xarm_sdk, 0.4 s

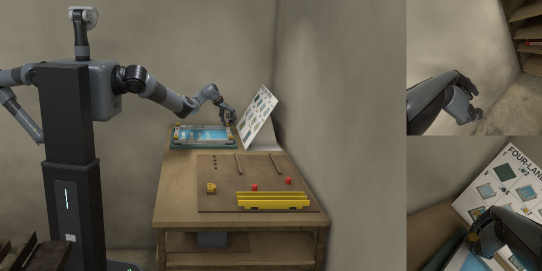R 678 -522 945, 1 1 -100, 45 -89 0, 16, tips 13 31 123, 25 63 125, 6 64 125, -13 41 59. L 290 261 787, 0 0 -100, -100 0 0, 30, tips 17 -24 124, 26 -70 125, 6 -70 125, -13 -41 66. Base. Camera -1523 -904 1597, 92 22 -31, 23 -97 1
right.set_servo_cartesian([678.2, -522.4, 944.6, -179.9, -0.4, 26.8])
right.set_gripper_position(143)
right.move_thumb(12.5, 30.8, 122.7)
right.move_index(24.9, 62.9, 124.6)
right.move_middle(5.6, 64.2, 124.5)
right.move_ring(-13.3, 41.0, 58.8)
left.set_servo_cartesian([290.2, 261.4, 787.3, -179.7, 0.0, -90.0])
left.set_gripper_position(264)
left.move_thumb(16.5, -23.7, 123.8)
left.move_index(25.6, -70.1, 124.9)
left.move_middle(5.6, -69.9, 124.9)
left.move_ring(-13.1, -40.6, 66.5)
base.move(0.0, 0.0, 0.0)

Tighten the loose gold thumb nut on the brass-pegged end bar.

right.set_servo_cartesian([676.6, -522.6, 945.4, -179.9, 0.2, 15.6])
right.set_gripper_position(12)
right.move_thumb(23.1, 57.9, 111.6)
right.move_index(23.2, 47.2, 119.0)
right.move_middle(5.6, 49.0, 117.8)
right.move_ring(-13.4, 42.4, 56.9)
left.set_servo_cartesian([289.8, 261.6, 787.3, -179.7, -0.1, -90.0])
left.set_gripper_position(265)
left.move_thumb(16.6, -23.5, 123.8)
left.move_index(25.5, -70.1, 124.9)
left.move_middle(5.6, -69.8, 124.4)
left.move_ring(-13.4, -40.7, 66.0)
